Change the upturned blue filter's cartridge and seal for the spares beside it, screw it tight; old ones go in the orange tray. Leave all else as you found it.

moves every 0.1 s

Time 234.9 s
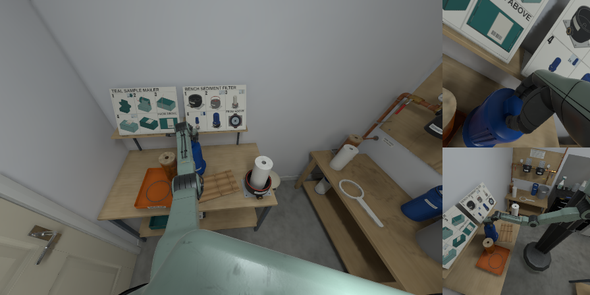C546 R448678430500600500506500600045t519525648i527588650m505589650r484584645e471622316 E425546

R500494500t504541487i499474493m500486496r500498500
R500489500r500497500
R500482500
R500472500
R500466500
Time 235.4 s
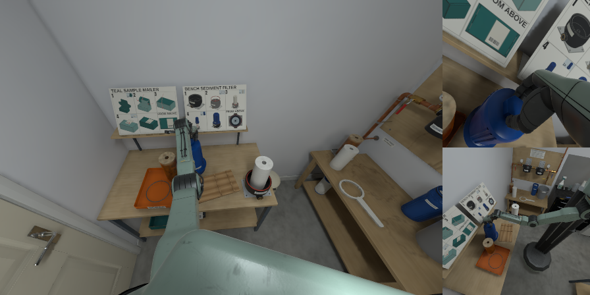C546 R448671430500600500506500600044t519525649i527588650m505588650r484581645e471622315 E425546

R500466499
R500472499
R500484500
hold
hold
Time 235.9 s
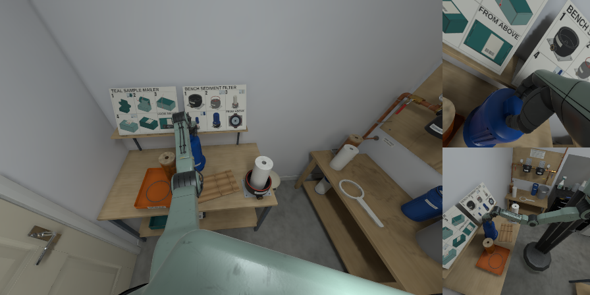C546 R448663430500600500506500600044t519525649i527588650m505588650r484581645e470620316 E425546

hold
hold
hold
R500494498
R500493498
